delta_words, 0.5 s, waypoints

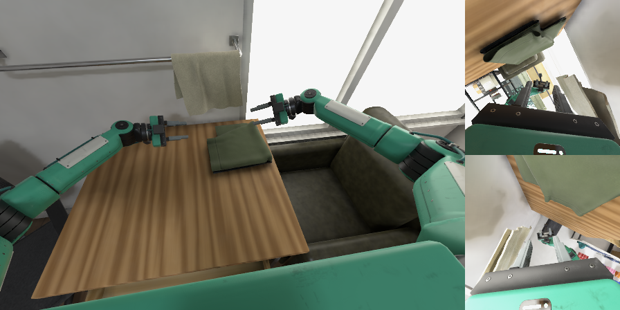R 88 441 586, -94 35 4, 19 59 -79, 44. L -192 478 546, 92 21 33, -13 -61 78, 44. Base. Head -9 49. Camera 1444, 0 75 66, 100 0 0

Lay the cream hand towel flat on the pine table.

R left 15 up 8 away 52 tipnear 31 cw 6 tipleft 14 L left 14 up 6 away 52 tipnear 26 ccw 2 tipright 24 B500500500 E500500
